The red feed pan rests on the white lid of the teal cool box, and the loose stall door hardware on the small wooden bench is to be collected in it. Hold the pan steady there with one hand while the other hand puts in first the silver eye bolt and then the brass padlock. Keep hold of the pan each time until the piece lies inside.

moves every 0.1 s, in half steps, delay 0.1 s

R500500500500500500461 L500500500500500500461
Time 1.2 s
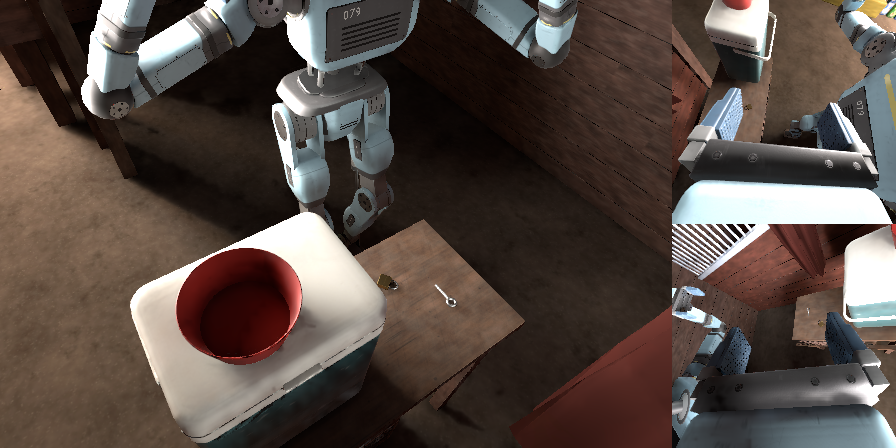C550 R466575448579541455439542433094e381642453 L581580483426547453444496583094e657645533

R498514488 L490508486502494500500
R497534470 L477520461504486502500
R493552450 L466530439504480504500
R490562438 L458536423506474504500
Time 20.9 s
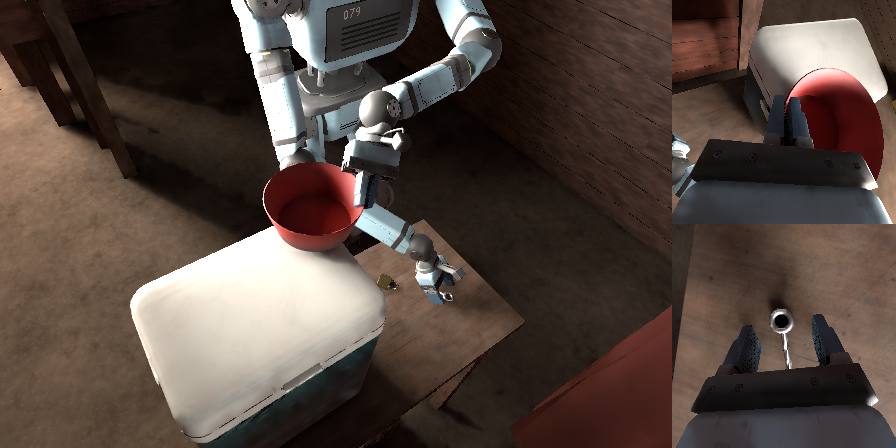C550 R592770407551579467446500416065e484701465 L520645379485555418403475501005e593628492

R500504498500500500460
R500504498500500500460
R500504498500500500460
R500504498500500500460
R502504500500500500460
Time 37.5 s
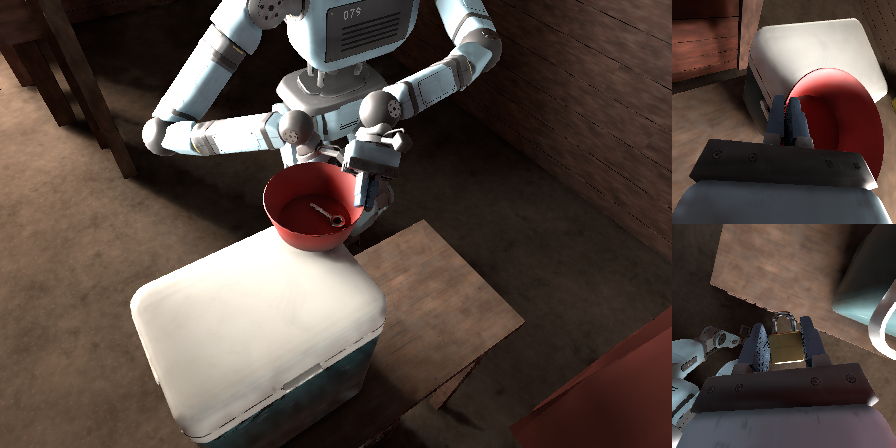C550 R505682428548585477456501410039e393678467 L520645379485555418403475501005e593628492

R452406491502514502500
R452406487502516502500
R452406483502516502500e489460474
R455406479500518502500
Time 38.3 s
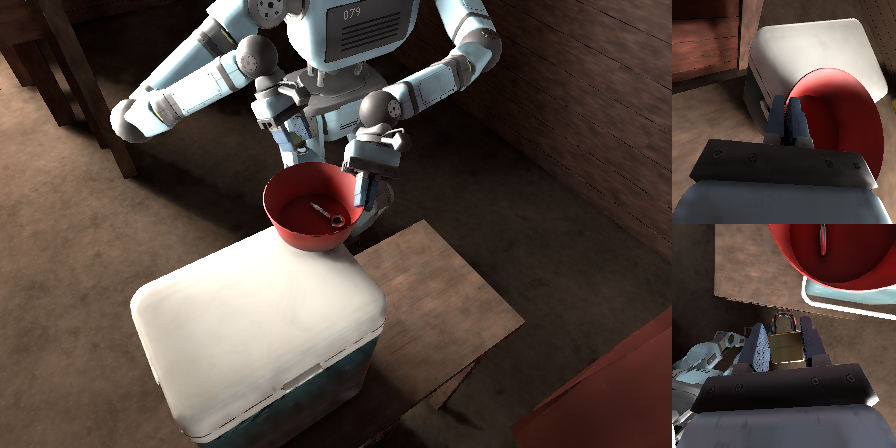C550 R485640419539586469436501423039e387654453 L520645379485555418403475501005e593628492

R496442424500516500500
R514466414500516500500
R528492409500518502500
R536516407500516502500
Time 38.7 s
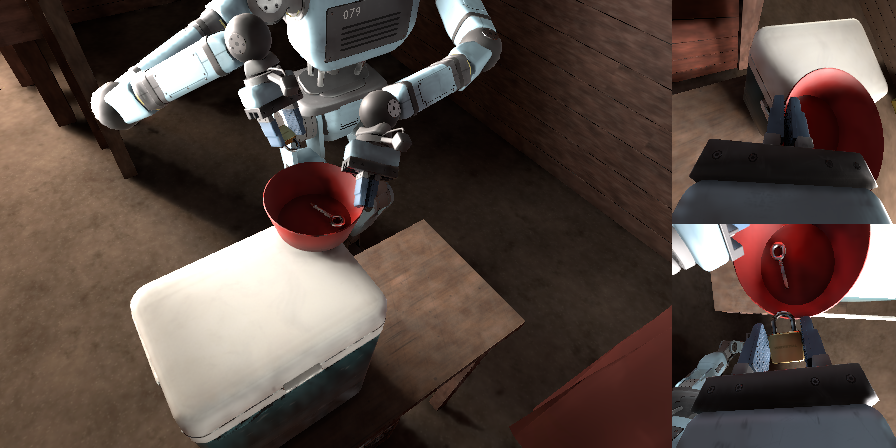C550 R486629402534587464427500432039e391642443 L520645379485555418403475501005e593628492

R538540413500512500500
R538560425500508500500
R531572445
R525576461498502500500
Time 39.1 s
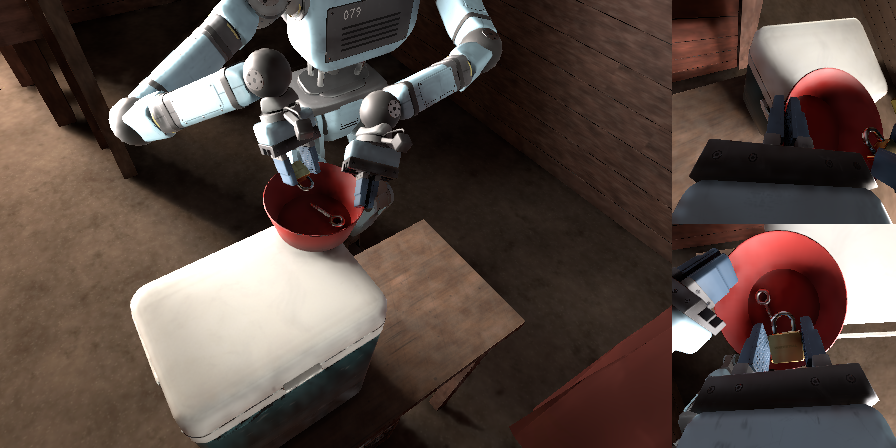C550 R494639384530588463422500438039e401650437 L520645379485556418403475501005e593628492

R519572476
R514562486
R510548490
R508534494
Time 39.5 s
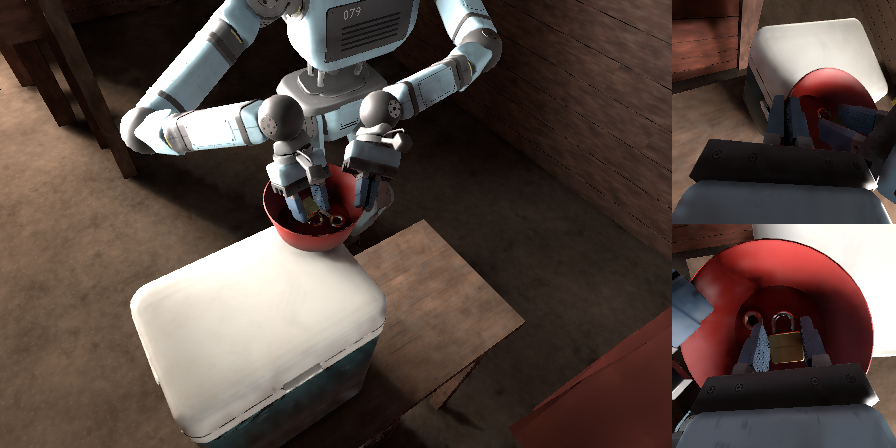C550 R497654379530587462421500439039e402655439 L520645379485556418403475501005e593628492

R504516498
R500504500
R500500500
hold
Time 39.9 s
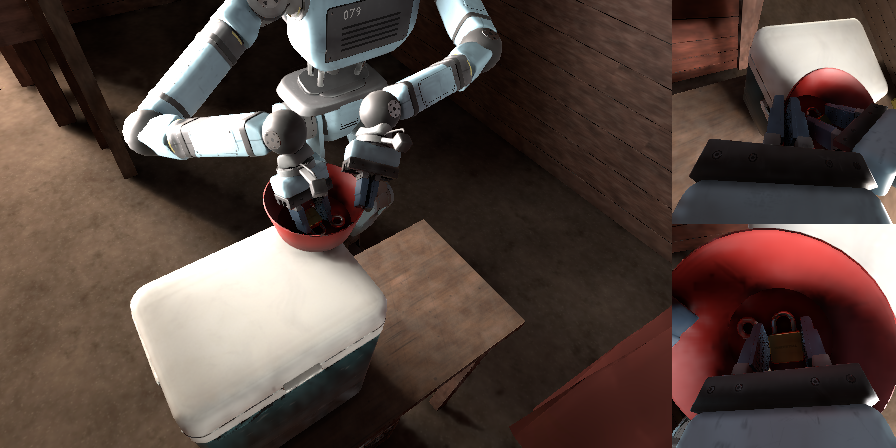C550 R498657378530587462421500438039e403655439 L520645379485555418403475501005e593628492

R500500500500500500510
R500500500500500500509
hold
hold
R500498502
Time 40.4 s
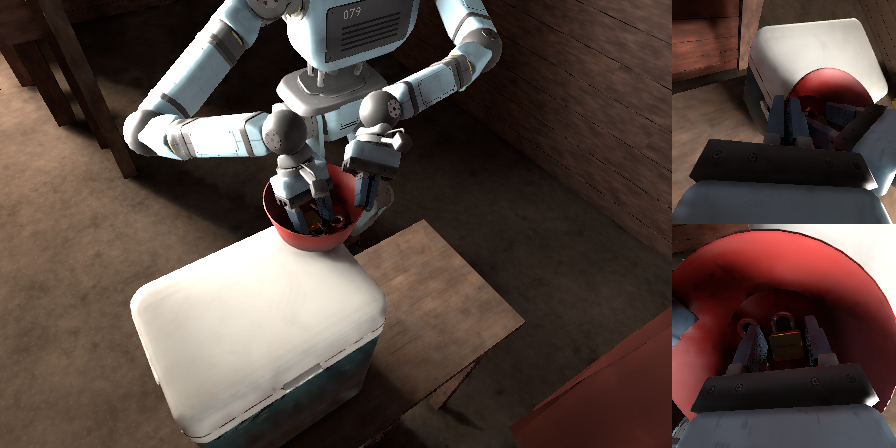C550 R498657378530587462421500438048e403655439 L520645379485555418403475501005e593628492

R494484508500502500500
R488466516500504498500
R486458518498516494500
R486458516498528490500
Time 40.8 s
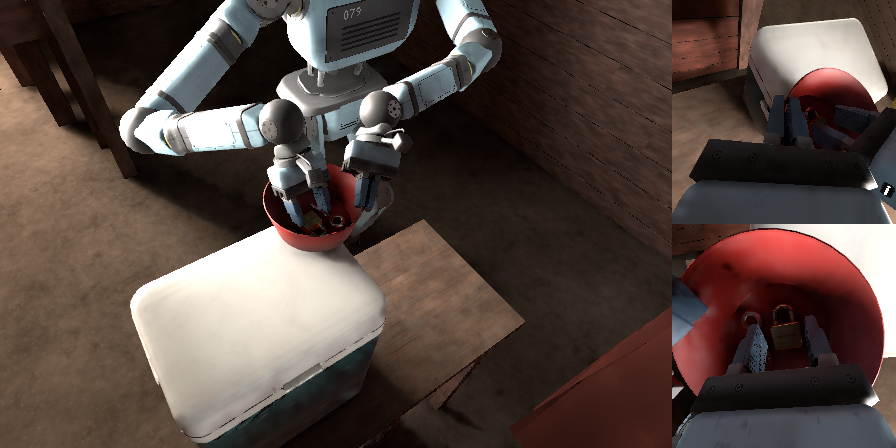C550 R496651381529586459418501443048e401653439 L520645379485555418403475501005e593628492

R486460514498534490500
R486464514496534490500
R484464514496534488500
R482464516496534488500
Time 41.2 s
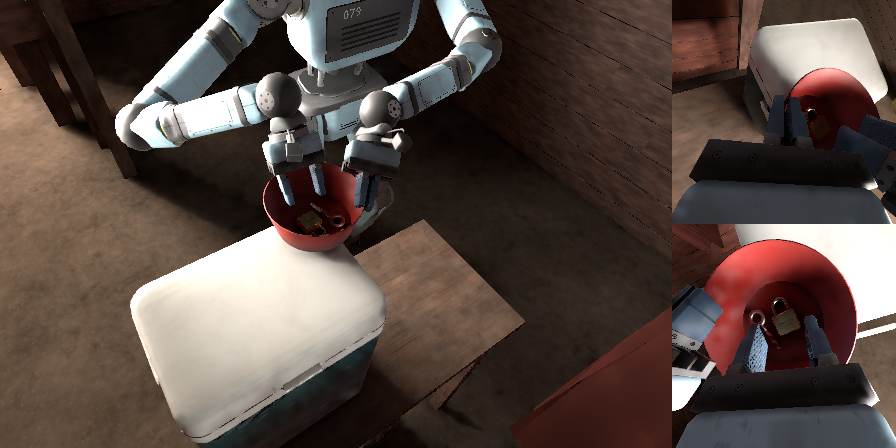C550 R492642384525583450406508467048e399651440 L520645379485555418403475501005e593628492

R480466517498534490500
R476470517498534490500e496498502
R469480519496534490500e488500510
R463490521496534490500e476496517
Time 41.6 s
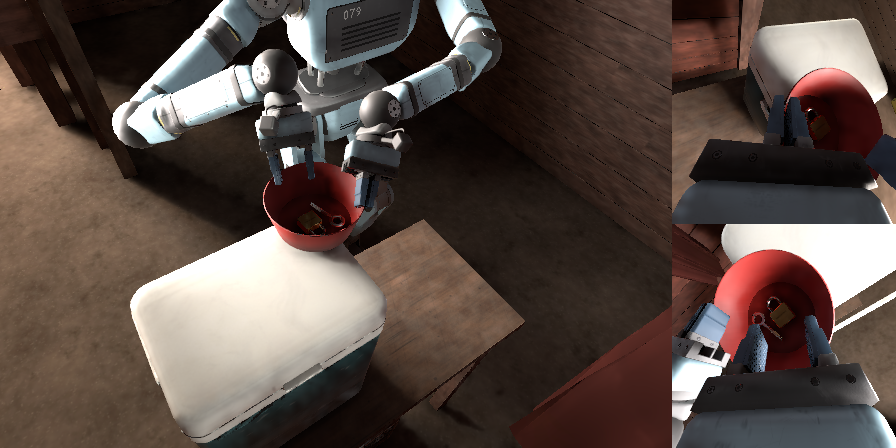C550 R488636387518580444402515489048e398651440 L520645379485555418403475501005e593628492

R460500517496534488500e457470525
R462512513496534488500e449460529
R464526505498528492500e459474529
R470540493500520494500e469494529
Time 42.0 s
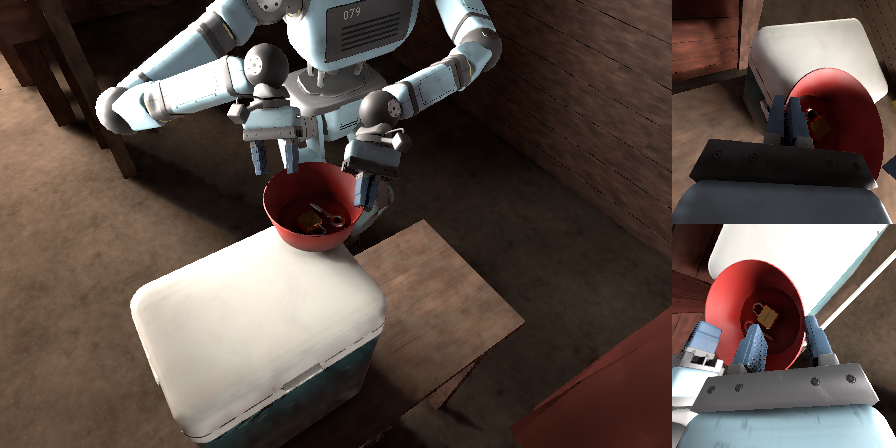C550 R478638391509577437404524516048e388645447 L520645379485555418403475501005e593628492

R480546481500512496500
R491544474
R499532476
R500522484
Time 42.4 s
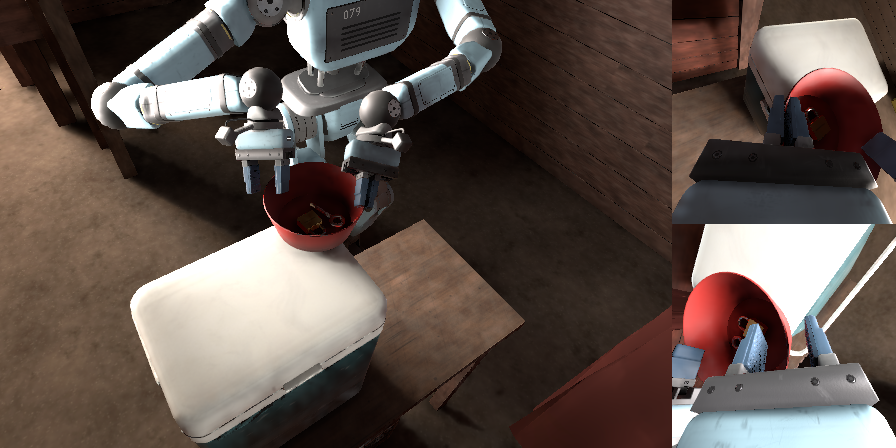C550 R475647386507577437406526521048e385647450 L520645379485556418403475501005e593628492

R500510492
R500504498
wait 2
R500500500500500500460
R500500500500500500460
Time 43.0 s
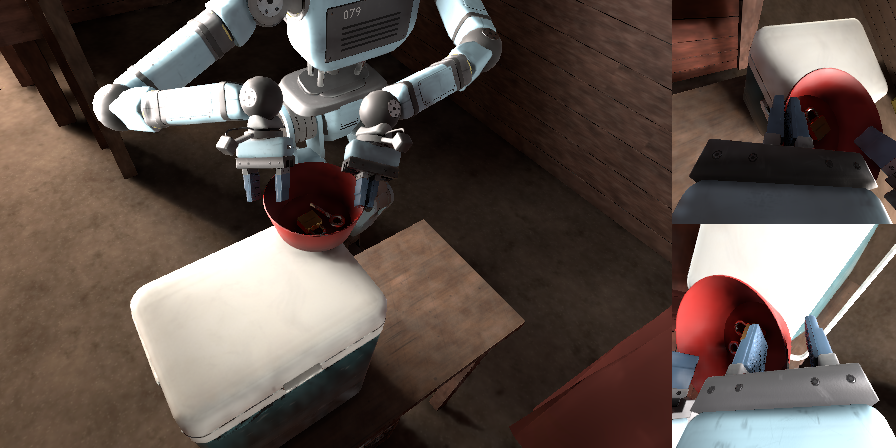C550 R476649385507577437406526521048e386648450 L520645379485556418403475501005e593628492

R500500500500500500460
R500500500500500500466
hold
hold
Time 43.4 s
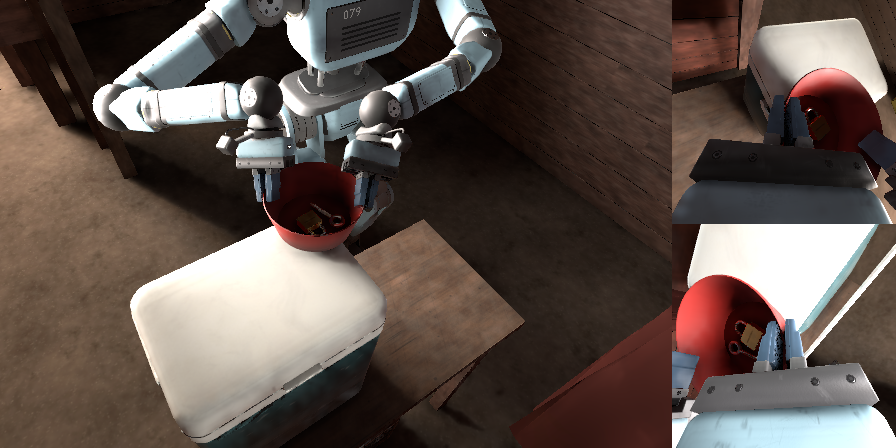C550 R476649385507577437405526520008e385647450 L520645379484556418403475501005e593628492

hold
hold
R500500498500502500500 L500500500500500500540
L500500500500500500540
L500500500500500500540
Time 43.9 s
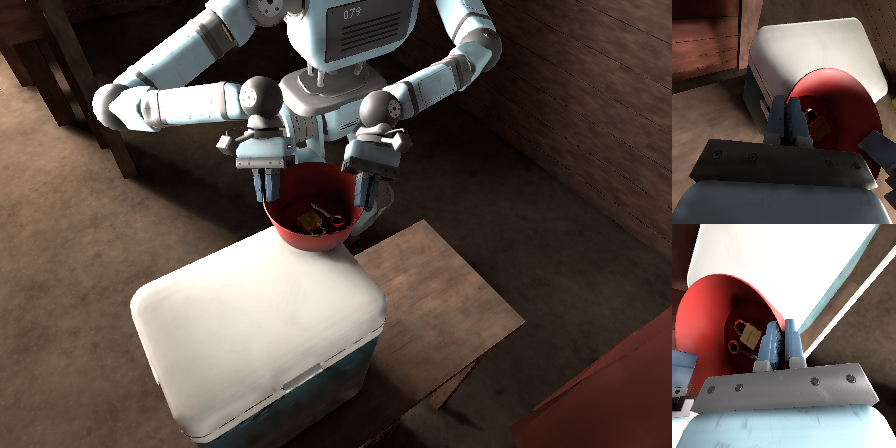C550 R476649385507577437405525520007e386647450 L520645379484556418403475501019e593628492

L500500500500500500525
hold
L500500500
L504492510
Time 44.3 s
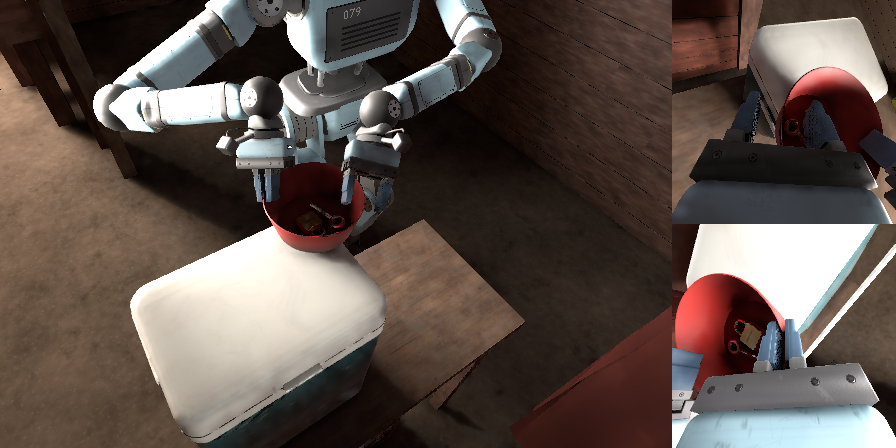C550 R476649385507577437405525521007e386648450 L520645379484556418403475501055e593627492

L507474534
L511454556
L514442570
R496500494 L516438574
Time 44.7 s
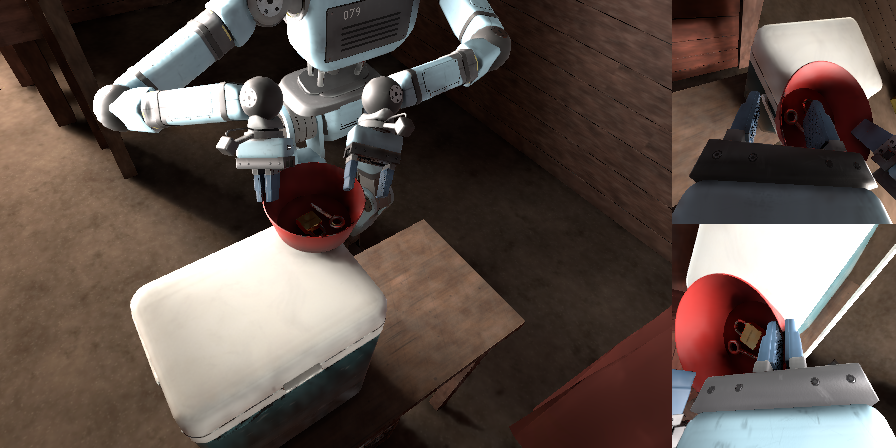C550 R476649385507577437405525521007e386647450 L521638388484556418403475501055e603625494

R490498482 L514438574
R485498468 L510444568
R479498457 L509452556500500500500
R475498449 L507468540
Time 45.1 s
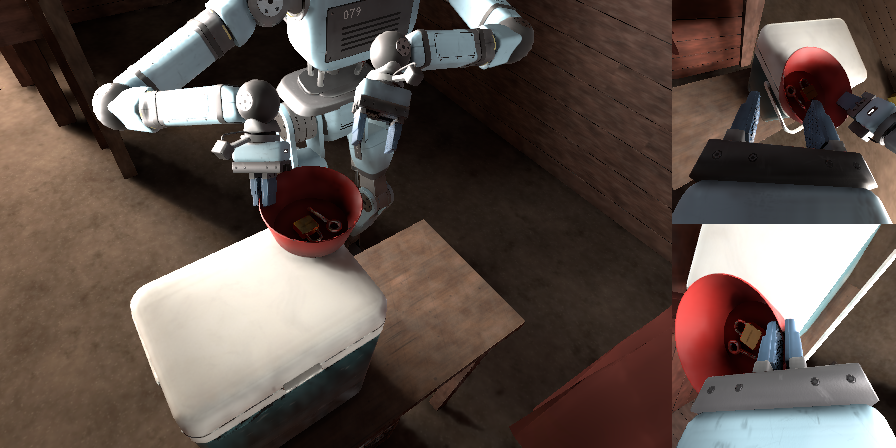C550 R473649380507578437405525521007e385647450 L524625404484555418403475501055e614621496

R472498441 L504486518
R468498433
R464498427
R464498425
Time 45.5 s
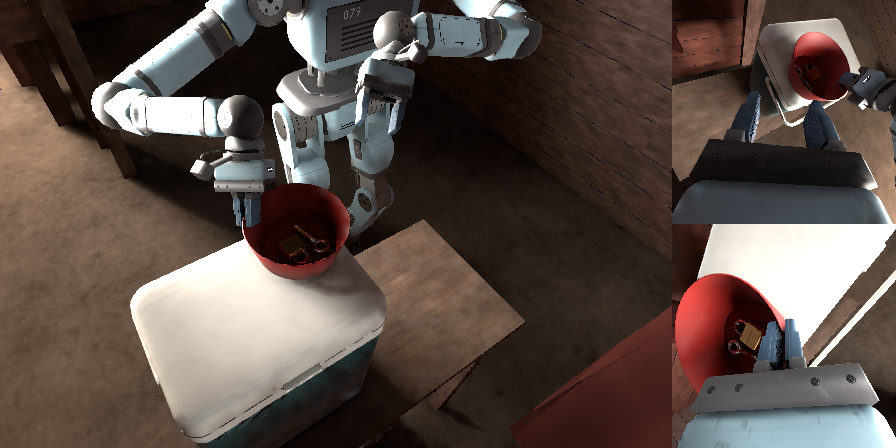C550 R467649368506578437405525521007e386646449 L525622408485555418403475501055e615620497

R464498427 L500500502
R464498427
R464498427
R466498431
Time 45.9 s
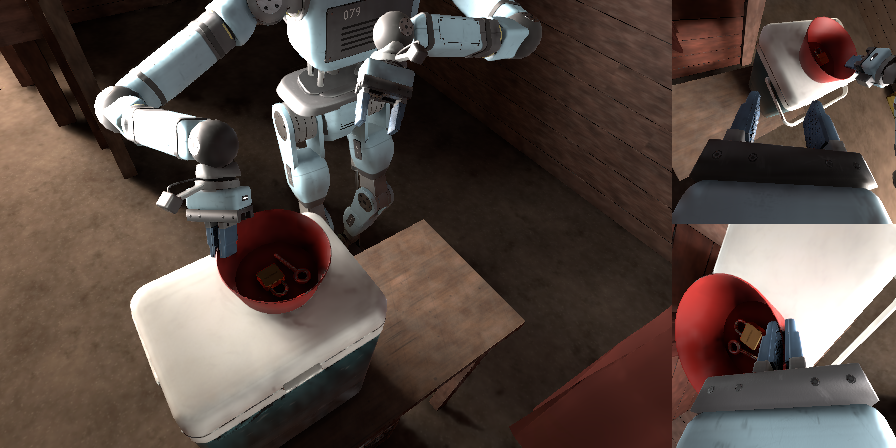C550 R458649349506578437405525521007e390647445 L525622408485556418403475501055e615620497

R472498439
R475498449
R479498457
R483498466
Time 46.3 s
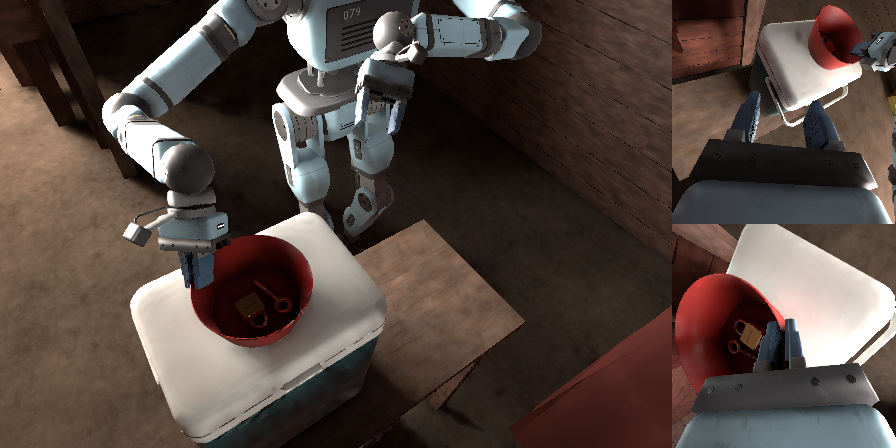C550 R452649336506578437405525521007e395648441 L525622408485556418403475501055e615620497

R487498474
R492498484
hold
R500498500
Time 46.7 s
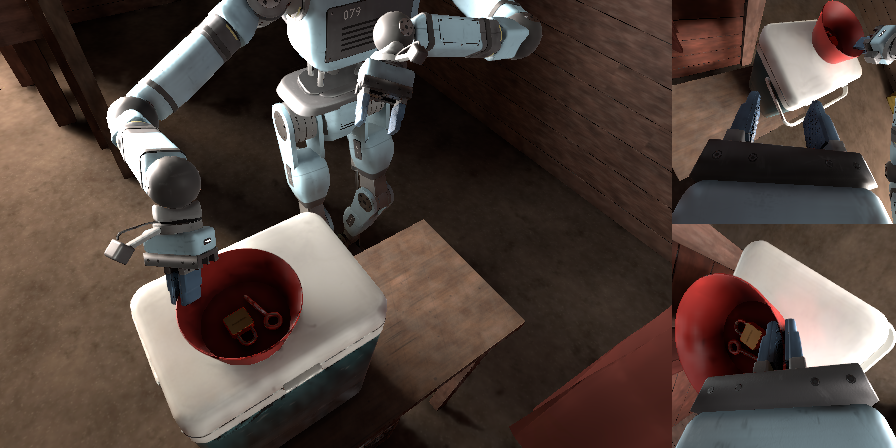C550 R449649331507578437405525521007e397648440 L525622408485556418403475501055e615620497

hold
hold
R500500500500500500540
R500500500498500500540
R500498500498500500540
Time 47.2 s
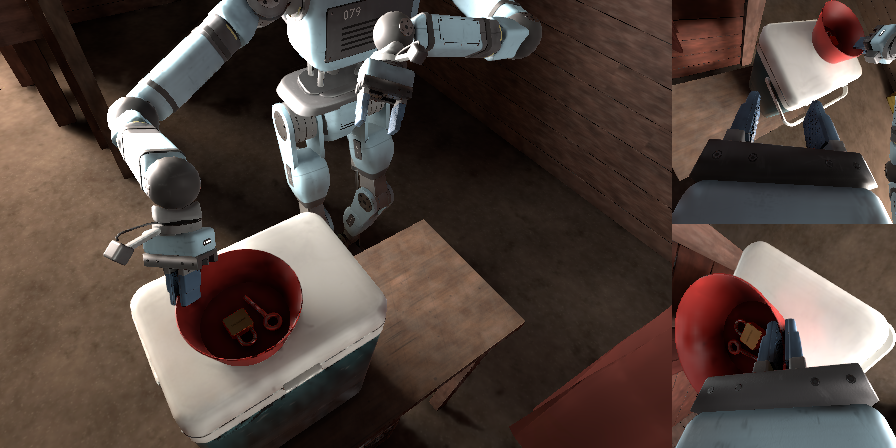C550 R449649331506577437405525521017e397648440 L525622408485556418403475501055e615620497

R500500500500500500538
hold
hold
hold
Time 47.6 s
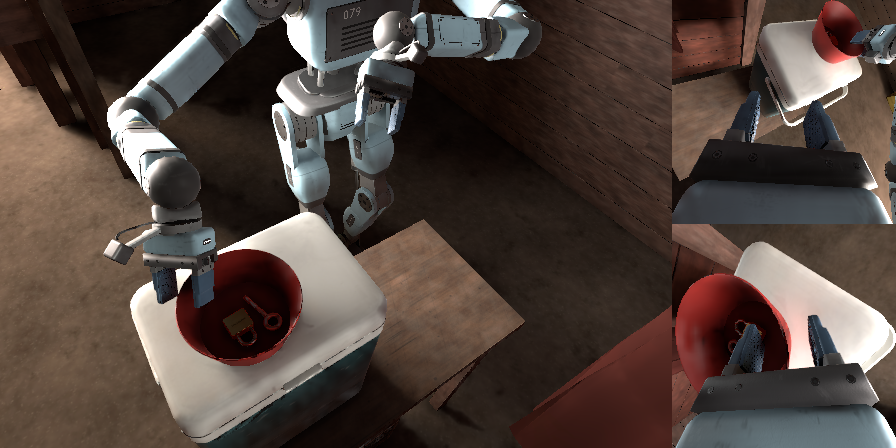C550 R449649331507577437405525521055e397648440 L525622408485556418403475501055e615620497

hold
R500490508
R497470524
R495450540
R495436552
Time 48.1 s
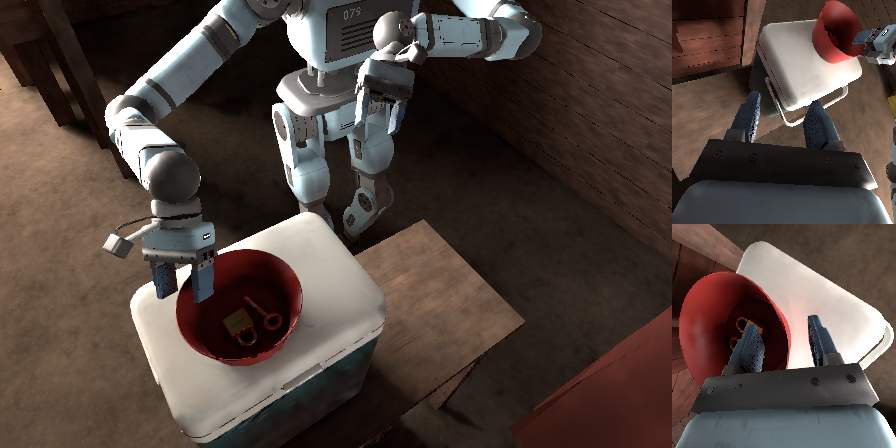C550 R449646333506577437405525521055e395646441 L525622408484556418403475501055e615620497

R492428560
R492426560e467468519
R495434556e474470515
R497444546
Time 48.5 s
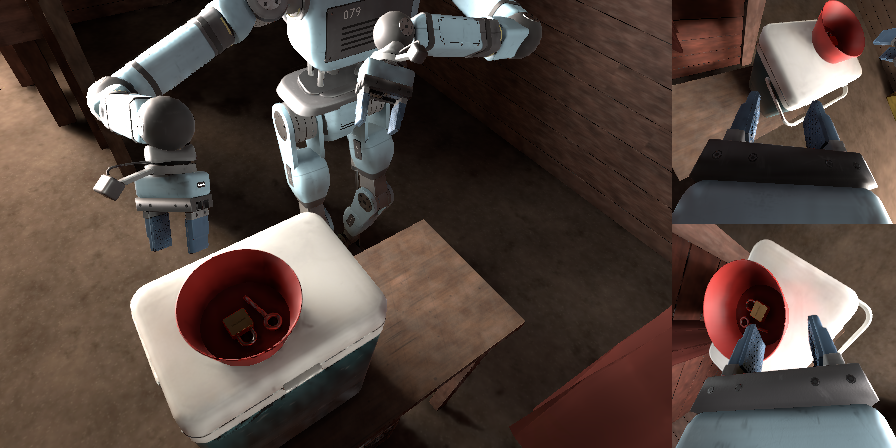C550 R447630346506577437405525521055e387639445 L525622408485555418403475501055e615620497

R497460532
R498482514
R500496502
hold
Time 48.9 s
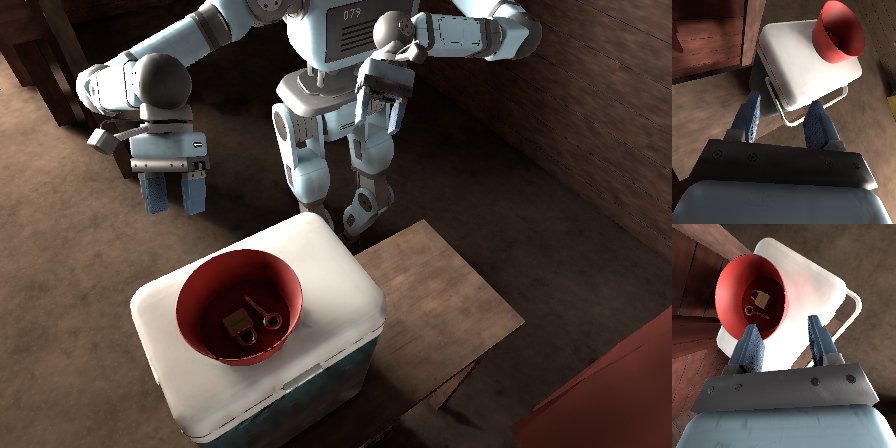C550 R447622353506577437405525521055e384634447 L525622408485555418403475501055e615620497

hold
hold
hold
hold
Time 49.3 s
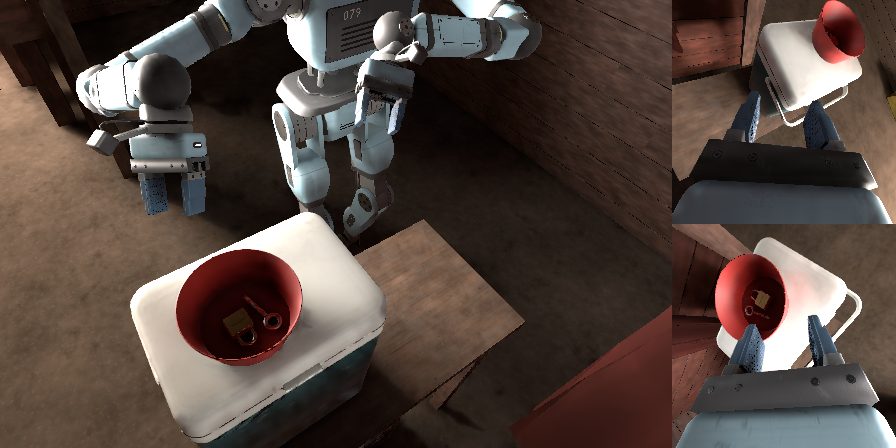C550 R447622353506577437405525521055e384634446 L525622408485556418403475501055e615620497

hold
hold
hold
hold
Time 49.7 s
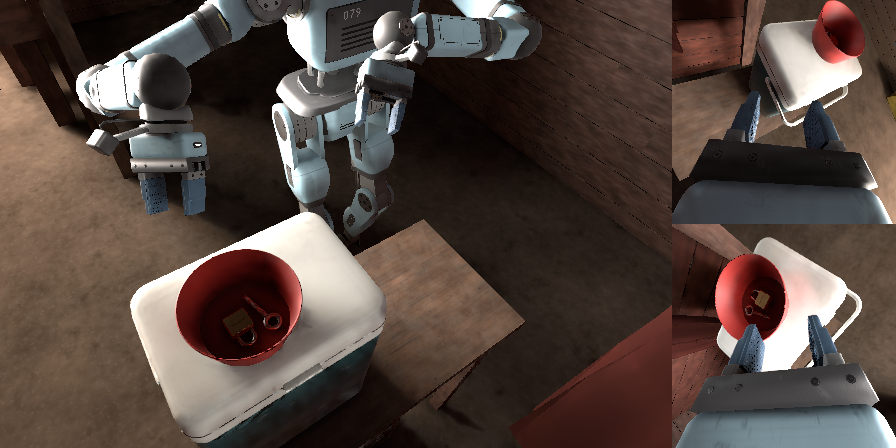C550 R447622353506577437405525521055e384634446 L525622408485556418403475501055e615620497

hold
hold
hold
hold
